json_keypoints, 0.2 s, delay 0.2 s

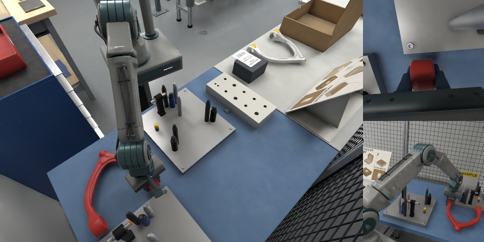R 672 -171 31, 2 3 -100, 21 -98 -3, 36. Camera 934 -163 711, -53 24 -81, 47 88 -4
{"arm": {"points": [670.5, -174.8, 150.7, 666.6, -143.9, 31.5, 678.2, -198.5, 30.0]}}

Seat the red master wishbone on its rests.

{"arm": {"points": [647.5, -176.0, 230.5, 646.1, -166.8, 110.4, 650.3, -186.4, 110.5]}}
